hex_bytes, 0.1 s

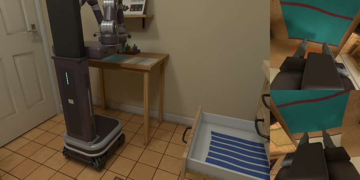R -120 313 1669, 0 100 0, 44 0 90, 49. L -292 316 1755, 0 100 0, -45 0 -89, 56. Base. Camera 1167, -1 38 92, 100 2 0

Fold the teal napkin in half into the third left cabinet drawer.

7FF7F688080F7FD8007048017FF889800800800685800800800
